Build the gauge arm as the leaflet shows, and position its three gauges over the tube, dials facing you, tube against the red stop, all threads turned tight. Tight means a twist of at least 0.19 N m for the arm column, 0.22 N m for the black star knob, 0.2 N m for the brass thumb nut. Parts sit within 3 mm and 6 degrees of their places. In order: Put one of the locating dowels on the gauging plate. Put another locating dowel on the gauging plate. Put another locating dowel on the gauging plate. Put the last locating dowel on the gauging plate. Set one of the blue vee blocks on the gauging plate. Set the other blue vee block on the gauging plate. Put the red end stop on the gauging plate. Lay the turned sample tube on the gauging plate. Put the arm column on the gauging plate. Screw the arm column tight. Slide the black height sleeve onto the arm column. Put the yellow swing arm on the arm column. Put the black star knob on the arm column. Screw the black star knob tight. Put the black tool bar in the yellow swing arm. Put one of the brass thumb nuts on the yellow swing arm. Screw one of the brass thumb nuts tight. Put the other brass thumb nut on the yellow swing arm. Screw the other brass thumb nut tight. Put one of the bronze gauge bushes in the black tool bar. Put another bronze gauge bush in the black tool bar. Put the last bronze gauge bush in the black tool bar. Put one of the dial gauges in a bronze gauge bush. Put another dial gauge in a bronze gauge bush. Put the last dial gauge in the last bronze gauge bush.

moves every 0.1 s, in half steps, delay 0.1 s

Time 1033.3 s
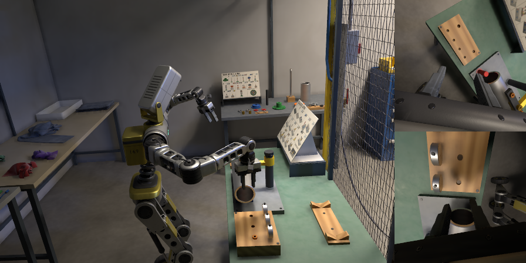C520 R542698577500600501403500476037e481650542 L510670748541591503562475425056e433644786

R499554411500502500500
R499554411500504500500
R499556411
R499556413
R499558413498502499500
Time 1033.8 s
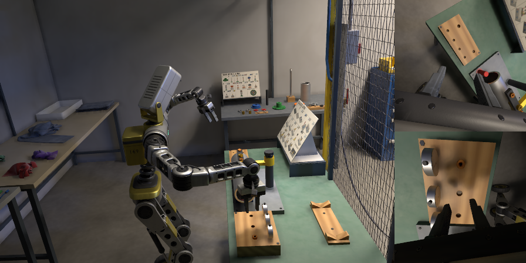C520 R542713553499600501403500478037e473653536 L510670748541591503562475425056e433644786

R499562423
R499568445e503510503
R501564467
R502548486
R500530497
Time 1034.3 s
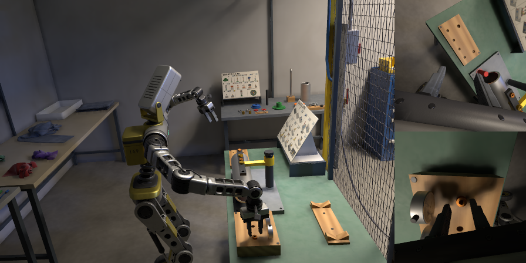C520 R542730537500600501402500479037e472657536 L510670748541591503562475425056e433644786

R499512502
hold
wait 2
R500500500
R500502500500502500472
hold
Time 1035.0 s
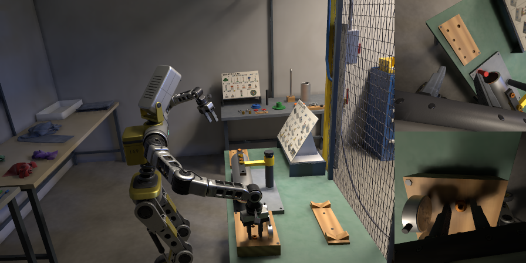C520 R542733537500600500402500479037e472658537 L510670748541591503562475425056e433644786

R499502502
hold
R500498500
R500484500
R500466503
R500444521500498500500
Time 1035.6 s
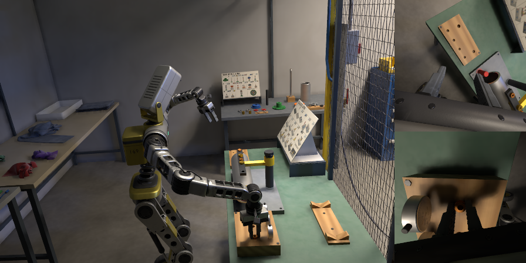C520 R541732537500600500402500479021e472658536 L510670748541591503562475425056e433644786

R500432544
R499432567
R499440585499498502500
R500446594
R500450597502496501500
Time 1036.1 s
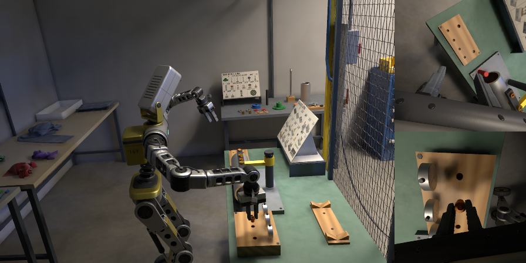C520 R541715551500600499402500478021e471654535 L510670748541591503562475425056e433644786

R500452597
R500452597500496500500
R499452598500496500500e538484524
R499452598502496501500
R499452595502496501500
